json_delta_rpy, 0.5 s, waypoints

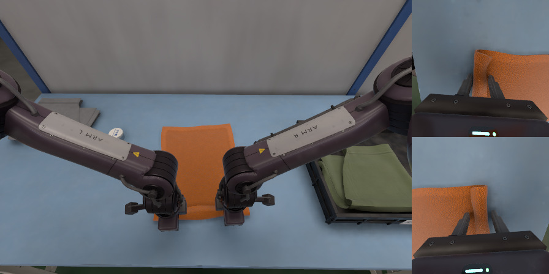R 378 -69 21, 18 1 -98, -98 -5 -19, 50. L 364 99 21, 19 1 -98, 98 4 19, 36. Base. Head 0 49. Camera 134 1 647, 66 0 -75, 0 -100 0

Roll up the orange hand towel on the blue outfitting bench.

{"right": {"position": {"x": 4.4, "y": 0.4, "z": -0.7}, "rotation": {"roll": -0.4, "pitch": 9.8, "yaw": -0.1}, "grip": 0.21}, "left": {"position": {"x": 3.9, "y": 0.0, "z": -0.8}, "rotation": {"roll": -0.6, "pitch": 9.8, "yaw": 0.2}, "grip": 0.20}, "base": {"forward": 0.1, "left": 0.1, "turn_left": 0.0}}
